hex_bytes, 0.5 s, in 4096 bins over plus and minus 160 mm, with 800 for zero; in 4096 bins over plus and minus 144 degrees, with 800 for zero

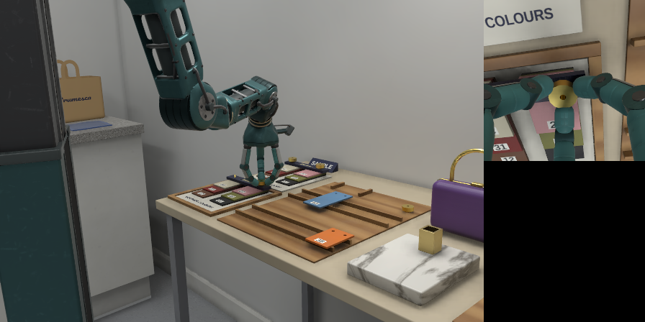R 37 350 1192, -1 100 -1, 0 -1 -100, 21, tips 0 -20 152, 15 9 151, -16 9 152. Base. Camera 1193, -1 24 97, 100 4 0

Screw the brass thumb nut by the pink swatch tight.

8007F77E780080363BCDD8007C080A83E8278127CA823811800800800
